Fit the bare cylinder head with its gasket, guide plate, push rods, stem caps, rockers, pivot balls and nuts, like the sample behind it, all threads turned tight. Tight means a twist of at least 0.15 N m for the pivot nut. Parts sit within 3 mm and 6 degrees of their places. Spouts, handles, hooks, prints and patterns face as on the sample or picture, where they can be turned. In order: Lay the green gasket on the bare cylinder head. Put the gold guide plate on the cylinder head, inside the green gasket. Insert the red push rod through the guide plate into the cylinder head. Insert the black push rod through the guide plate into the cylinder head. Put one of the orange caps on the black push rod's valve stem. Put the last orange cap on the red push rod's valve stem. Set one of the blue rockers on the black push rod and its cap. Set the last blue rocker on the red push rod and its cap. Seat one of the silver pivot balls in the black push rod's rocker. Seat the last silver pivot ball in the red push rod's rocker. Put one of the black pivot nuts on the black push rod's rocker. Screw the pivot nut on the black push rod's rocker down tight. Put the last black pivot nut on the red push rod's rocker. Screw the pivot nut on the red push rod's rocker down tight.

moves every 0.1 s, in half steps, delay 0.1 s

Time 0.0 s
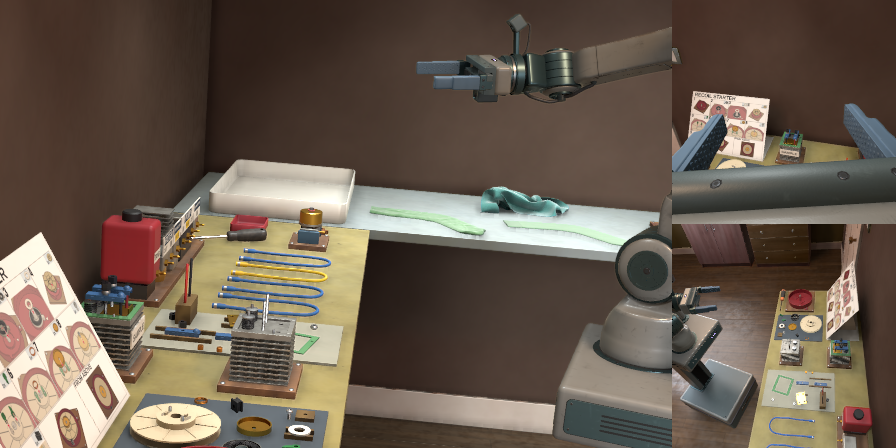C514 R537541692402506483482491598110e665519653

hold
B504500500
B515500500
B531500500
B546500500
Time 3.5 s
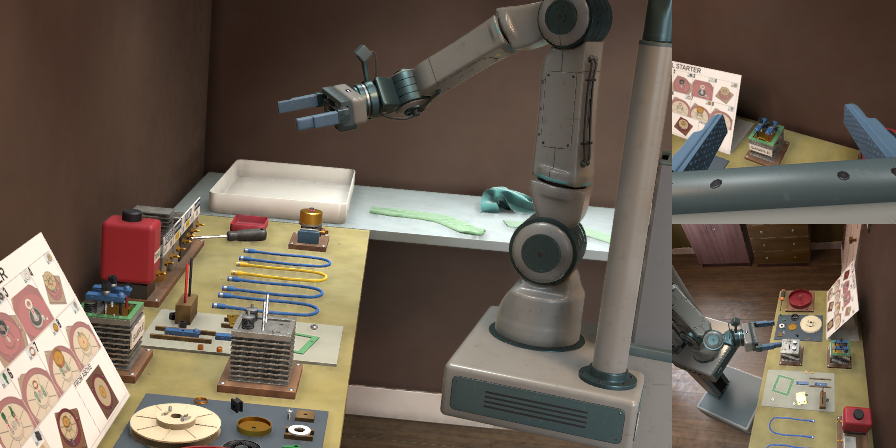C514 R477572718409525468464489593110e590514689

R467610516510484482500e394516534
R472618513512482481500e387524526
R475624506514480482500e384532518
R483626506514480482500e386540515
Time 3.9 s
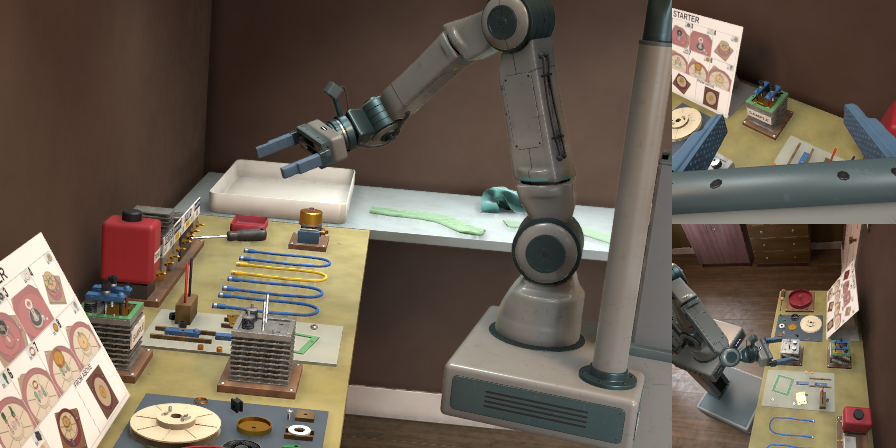C514 R471596721417539459452487587110e567519695

R490626504516480480500e388546506
R497626499515478479500e391552500
R503624498517476478500e394558493
R511620498518474479500e399564485
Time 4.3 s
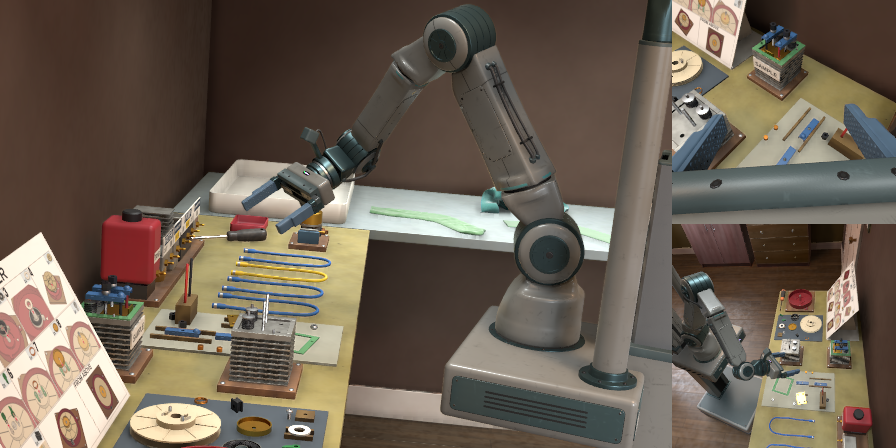C514 R470622721431555453437486576110e544529695

R517612497518474479500e406568478
R521604496516474480500e413572474
R525598498516474480500e420572470
R528590499516474480500e428574467
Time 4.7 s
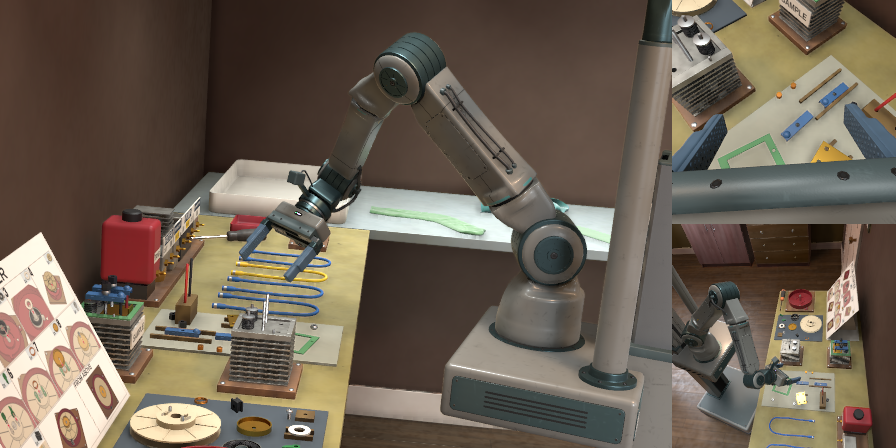C514 R473641721447568449423487563110e530540692

R529580498514474482500e438572466
R529570498514474484500e448570466
R529562501512476485500e455564467
R526552500512478485500e461560468
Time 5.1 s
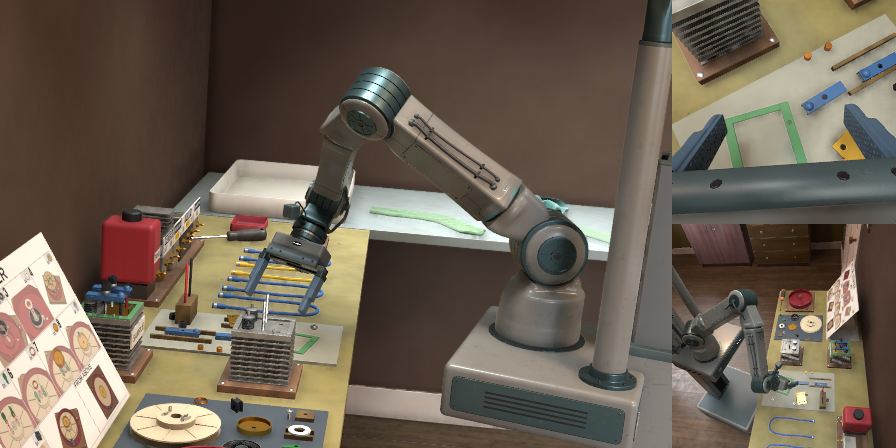C514 R479657720466579449412492546110e517555685

R524544501510480486500e468554471
R522536501509484487500e476548473
R518530503508486490500e482542478
R514522500505488492500e486534481
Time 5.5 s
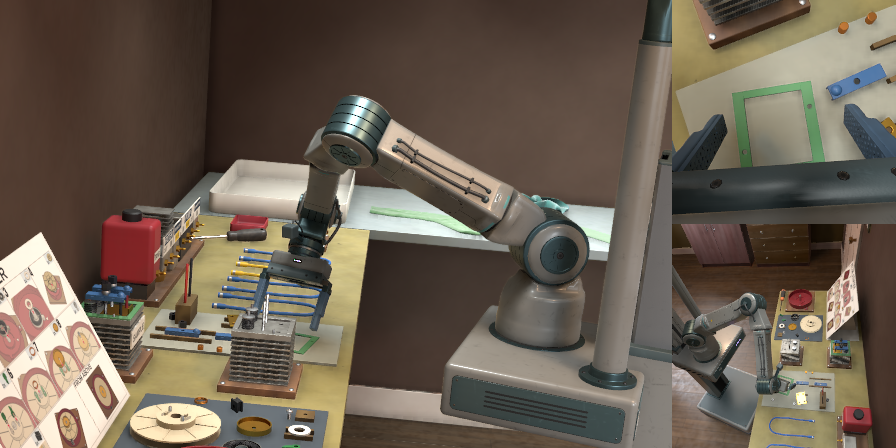C514 R484667721481585451405498533110e509568678

R510516501504490495500e490524488
R507510500e493516493
R504504502502498499500
hold
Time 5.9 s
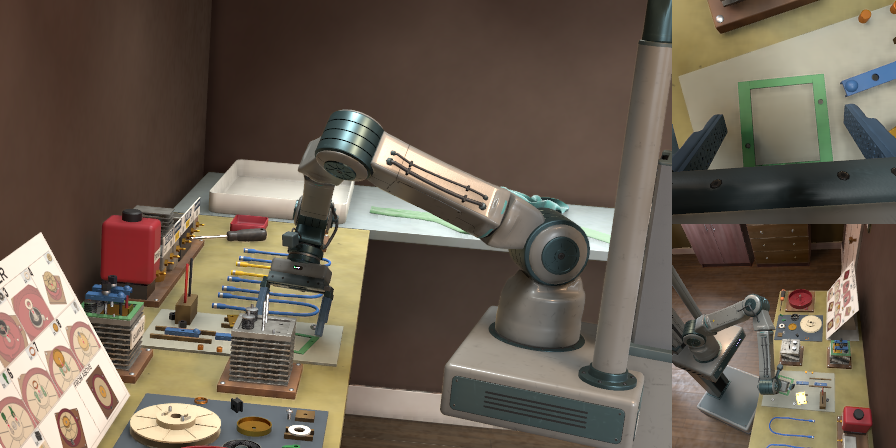C514 R486669721486587452404500528110e508572676

hold
R499500498500500500496
R500502496
R497506492
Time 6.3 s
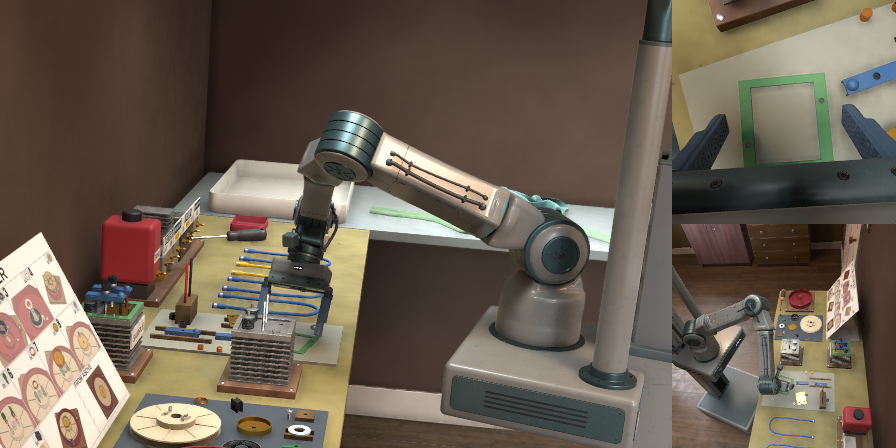C514 R486669720486587452404500528106e508572676

R499514494
R501520497
R500520500
R500516500
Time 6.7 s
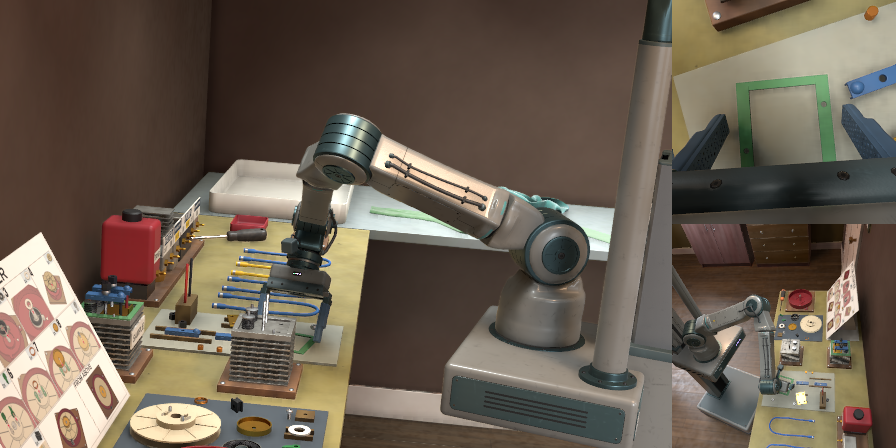C514 R485672720486587452404500528106e507573676

hold
hold
R500502500499500498500
R500502500499500498485
hold
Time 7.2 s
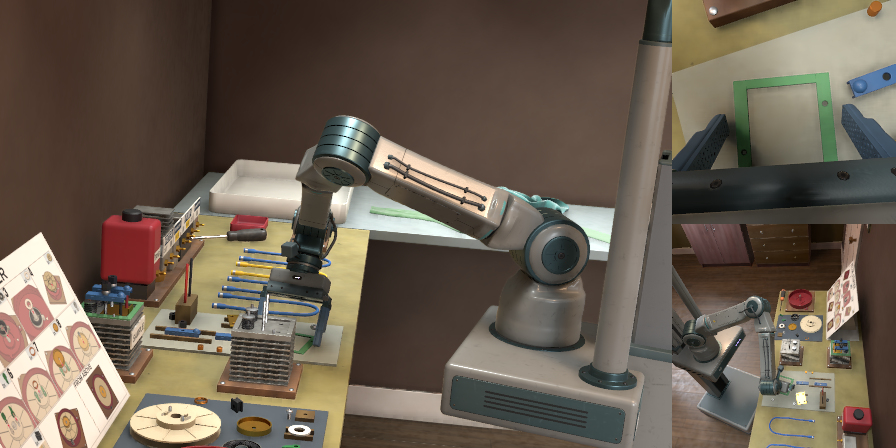C514 R485674720486587452404500528106e507574676

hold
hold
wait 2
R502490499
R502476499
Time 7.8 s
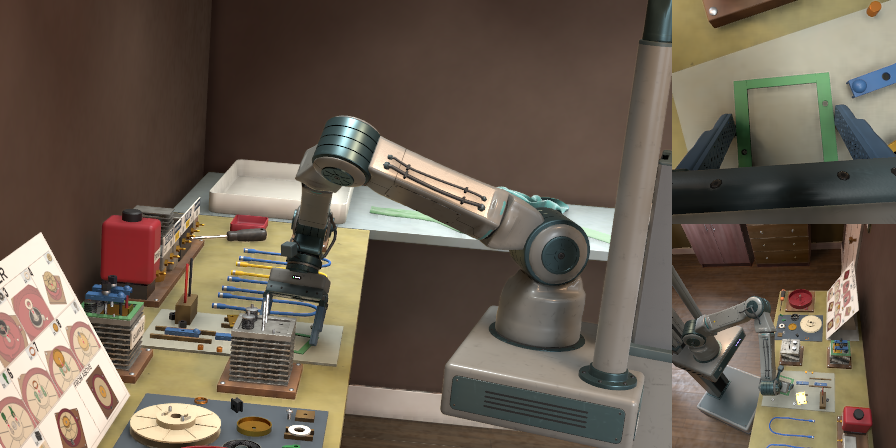C514 R485673720486586452404500528093e507574676

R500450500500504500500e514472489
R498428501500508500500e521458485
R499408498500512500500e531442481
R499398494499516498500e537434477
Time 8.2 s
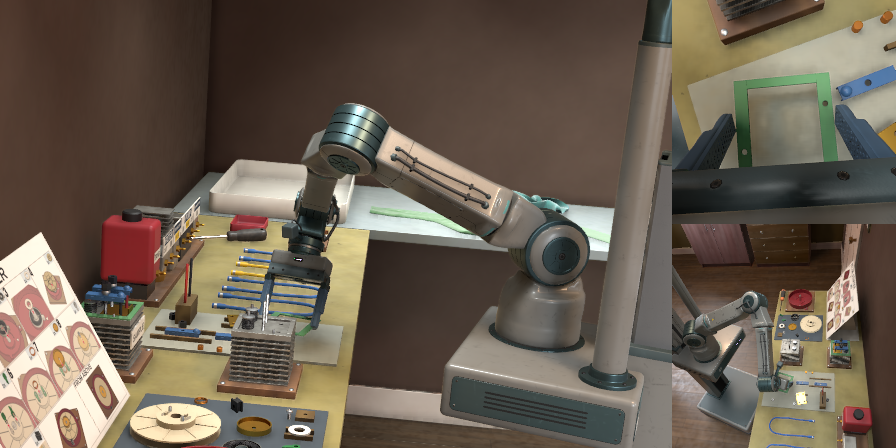C514 R485660719484586453405500533094e511565673

R495402484499522498500e544434465
R492414472500530500500e549440453
R490434461500534500500e548450444
R489450455500536500500e546460438
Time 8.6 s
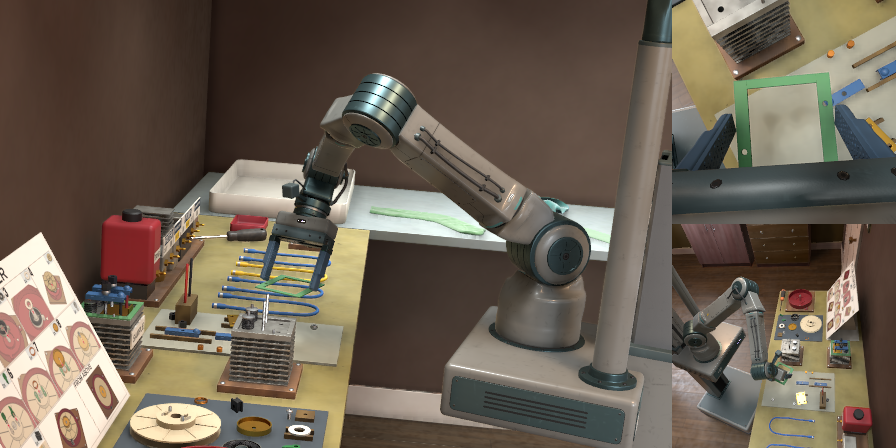C514 R484642714475586456414500551093e521553664

R486466452500538500500
R487474449500538500500
R487476449500536500500
R488476451500536500500e547486433
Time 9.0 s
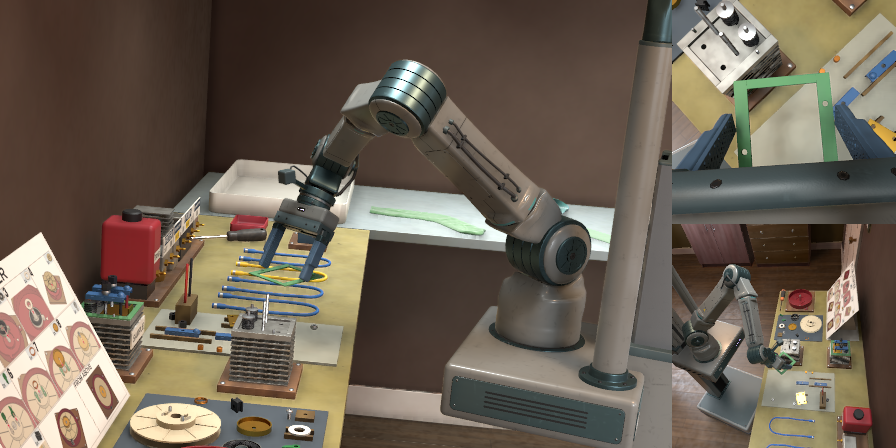C514 R481636704464586464430501572093e530547651

R488478451500536500500
R487478449500538500500
R485478450500538500500
R485478450500538500500
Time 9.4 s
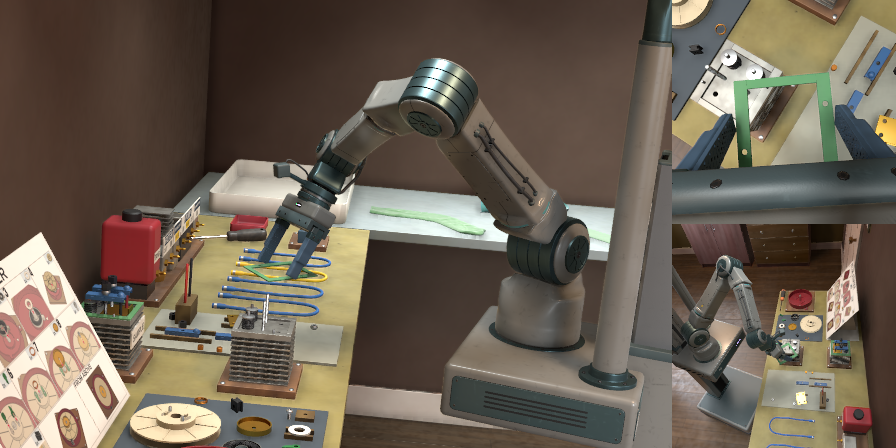C514 R479631694456586475452501588093e541545637

R485478450500536500500e555512430
R488480451500536500500e554520428
R488484451500538500500
R487494454501538502500
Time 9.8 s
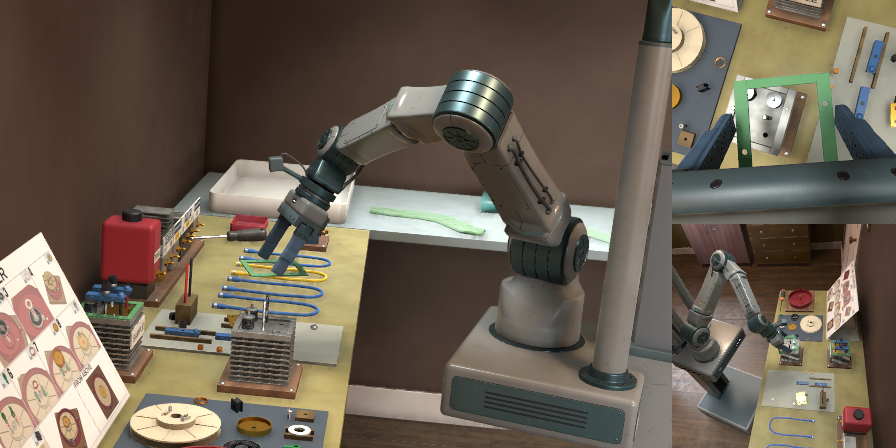C514 R476627684451586487476501597093e553549623

R488516458501536502500
R491540463500534500500
R493560474500528500500e505554455
R496570486500522500500e492554465
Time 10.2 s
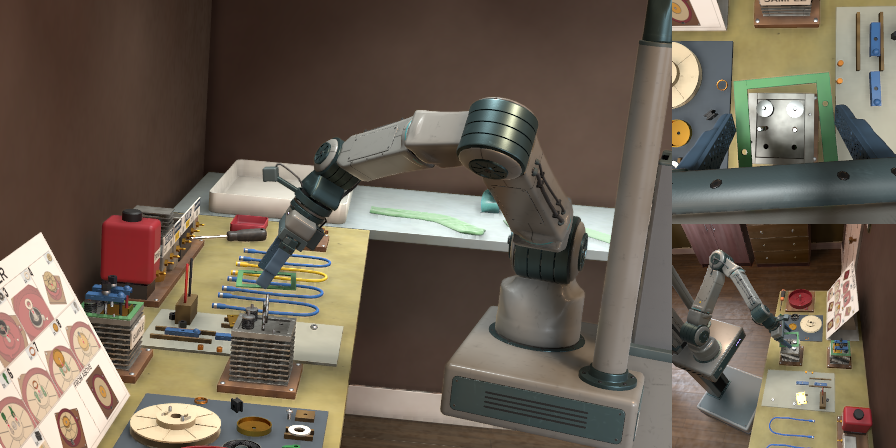C514 R474632676449586498498501600093e558555614

R499558494500514500500
R502538499
R503516501500502500500
R500506500
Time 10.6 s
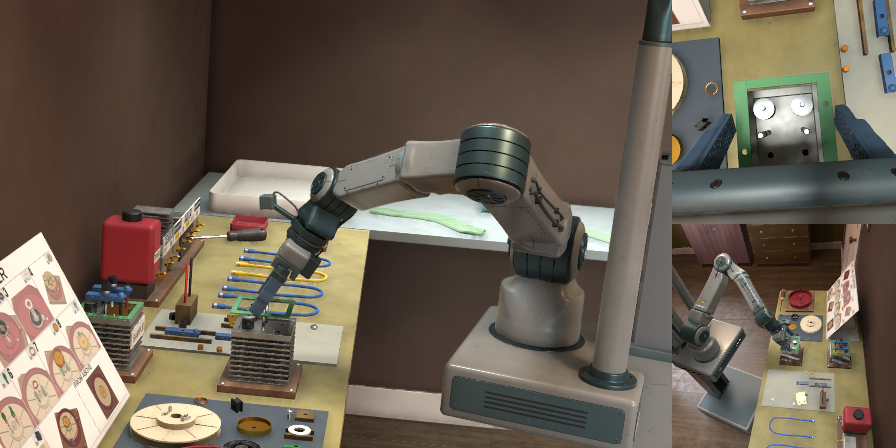C514 R474642675449586502507501600093e556563609

hold
R500500500
hold
R504502500
R508506497500498500500
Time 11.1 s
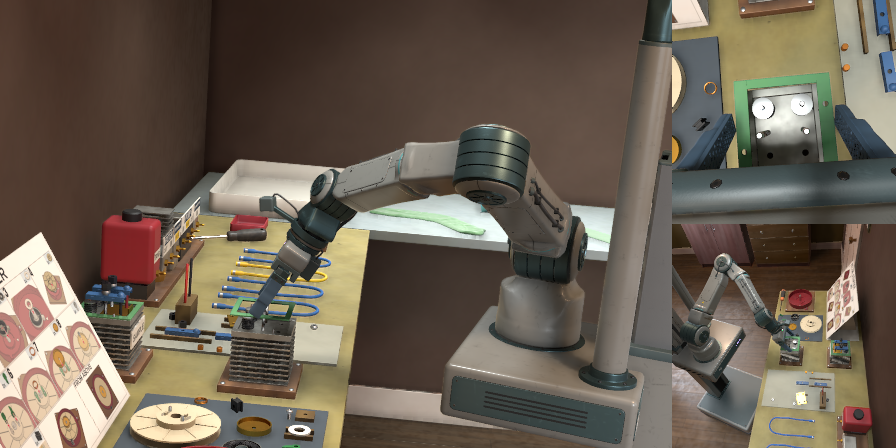C514 R474643675449586502507501600093e556563609

R506510499
R502512499
R500516500
R500518500
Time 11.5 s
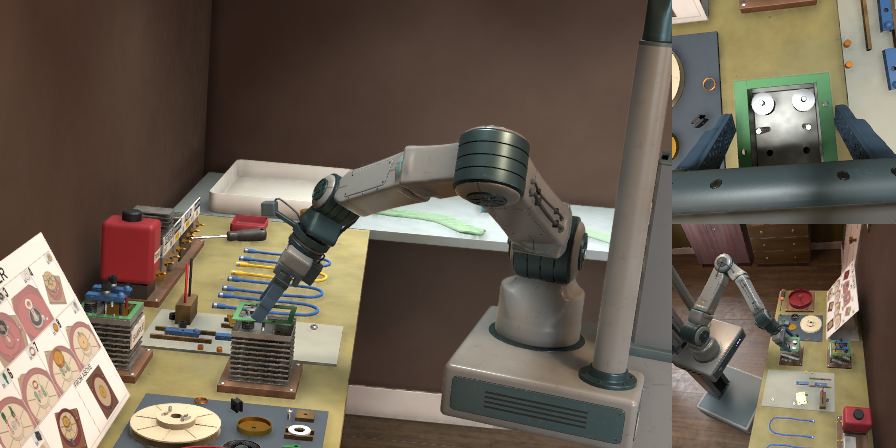C514 R475645674449586502506501600093e556564609

R501518502
R501514502
R501512502
R500510500e495512496
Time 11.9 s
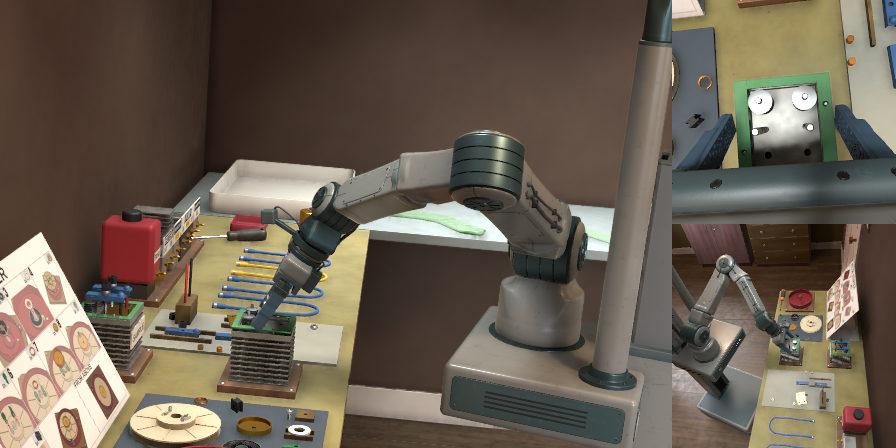C514 R475648675449586502506501600093e554566609

hold
hold
R500500500498500501511
hold
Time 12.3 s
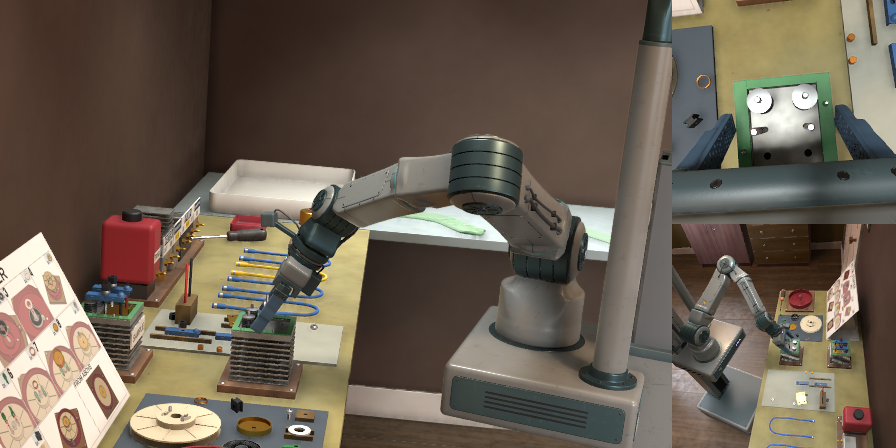C514 R475649674449586502506501600102e554567608

hold
hold
R500498500
R500488500
R500472500500498500500
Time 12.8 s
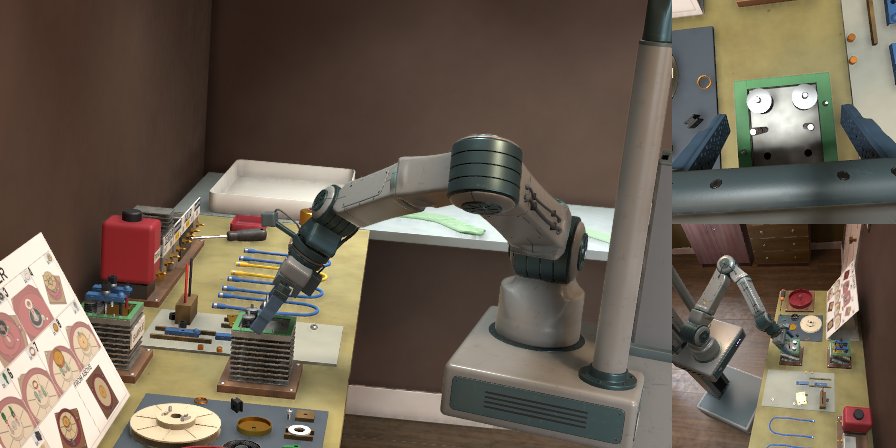C514 R475648674449586502506502600104e554566608

R500444500501496502500e521470508
R499424506501494502500e526460512
R496424531500492504500e504456528
R491442565500490507488e469460545
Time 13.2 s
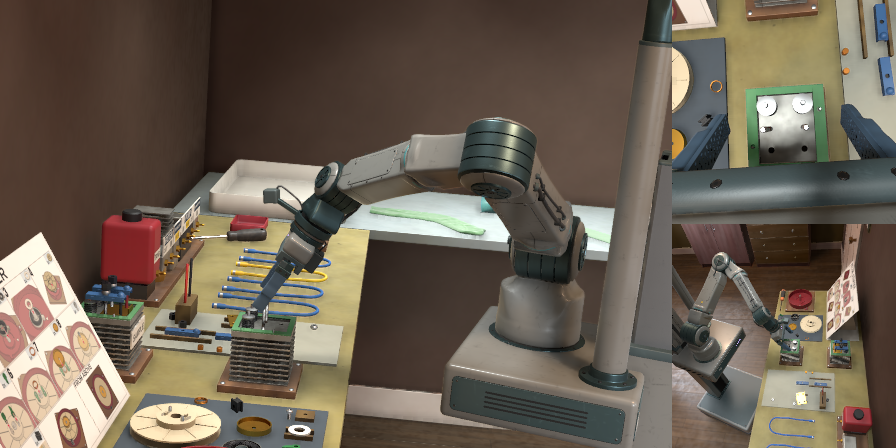C514 R475635676447585500502501600104e558559612

R485480592500490507500e434474560
R482512603501490506460e411490572
R484534607500490504465e399504580
R486540606499492506474e399514584
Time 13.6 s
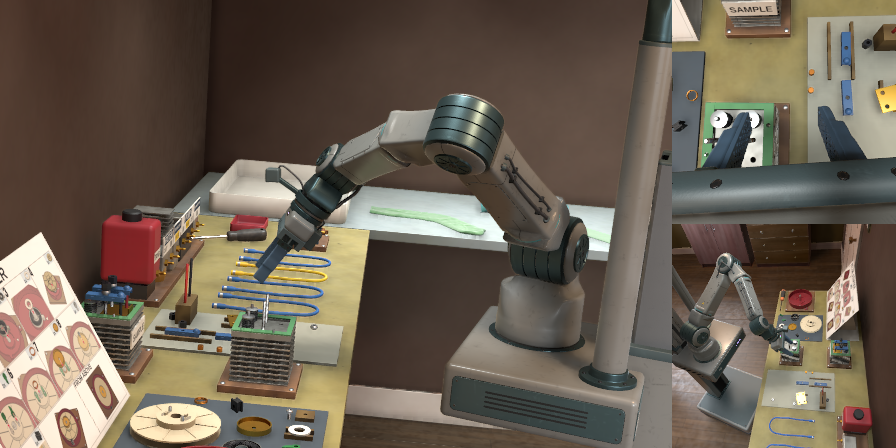C514 R471635697444583496494501600057e541556626

R486542606499492506500e403524589
R483542605500492507500e409530595
R485546604500492507500e413538599
R485550601499492506500e421544599
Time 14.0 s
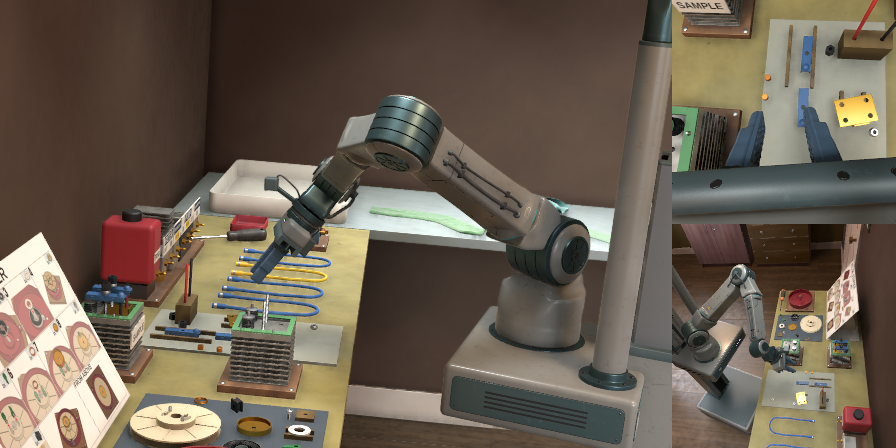C514 R468643716441581493489501599036e527559640

R487558596500492504500e429552601
R489568587500492504500e438558600
R491574572499492506500e448562587
R493572556499494506500e459560570
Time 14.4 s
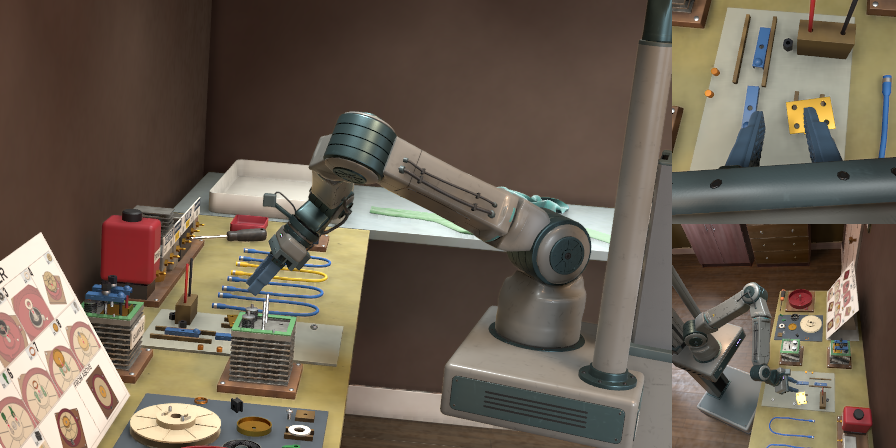C514 R465657736439578489482501598036e509573665

R496556535500496504500e475546546
R499536517e487526525
R499516506501498502500e494514509
hold
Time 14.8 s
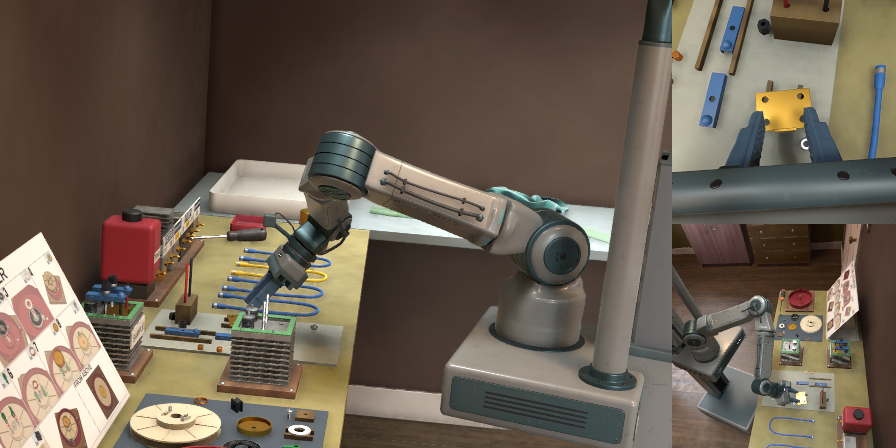C514 R465666741437577487480500598036e505580671

hold
hold
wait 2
R502508499
R503516498
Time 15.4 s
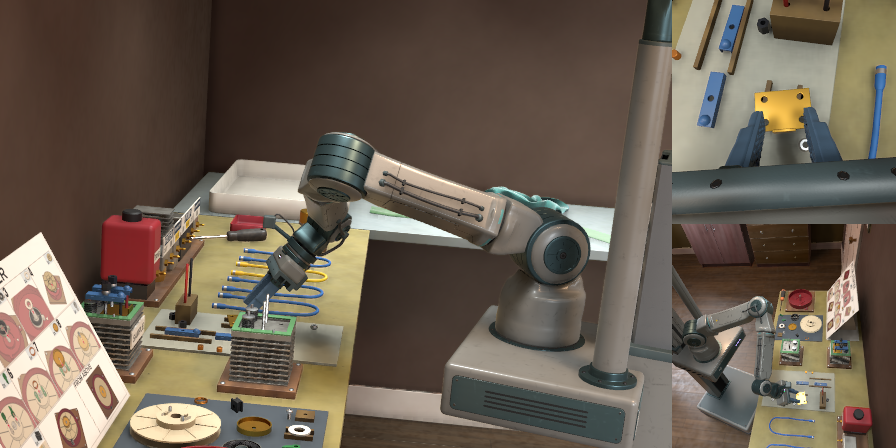C514 R465666741437577487480500598036e505580671

R502520499
R500518500
hold
hold
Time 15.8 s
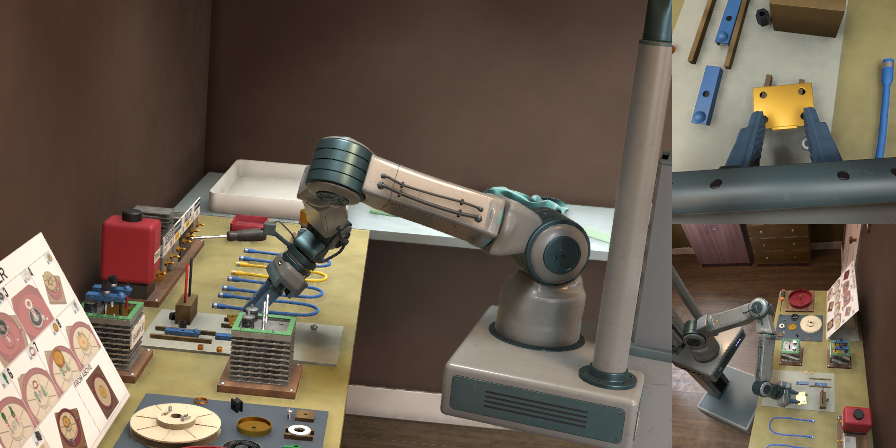C514 R465670741437577487480500598036e504582672

hold
R500500500499500498482
hold
R500500500500500500500
hold
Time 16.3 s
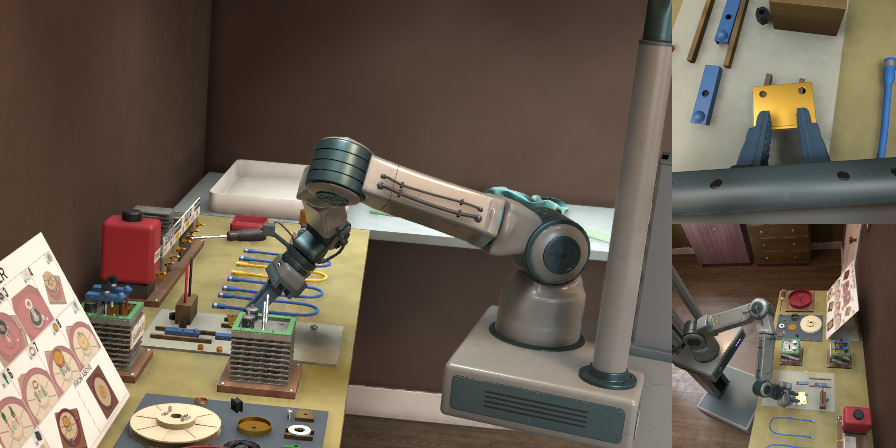C514 R465670741438577487480500598023e504582672

hold
hold
R500490500
R502478496
R508462479500502500500e513474468
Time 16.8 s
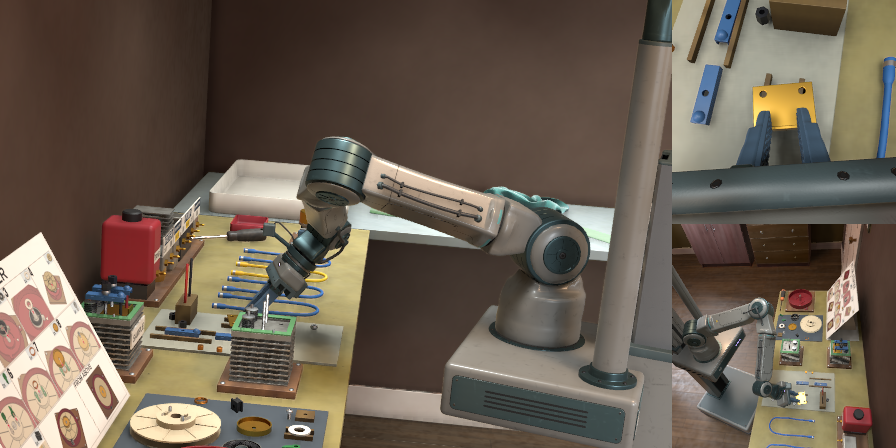C514 R465669741438577487480500598023e505580672

R512452455500504500500
R519444432500508500500
R523440420500508500500e549438413
R525440416500508500500e559440409
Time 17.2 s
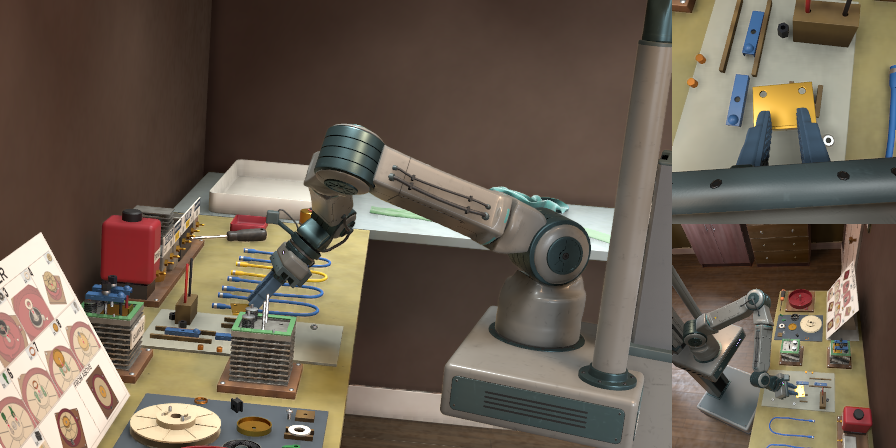C514 R468659731437577490484500599023e512570658

R524442414500508500500e567442411
R522440415498508501500e576440414
R525440416500508500500e586444415
R525440416500508500500e597446418
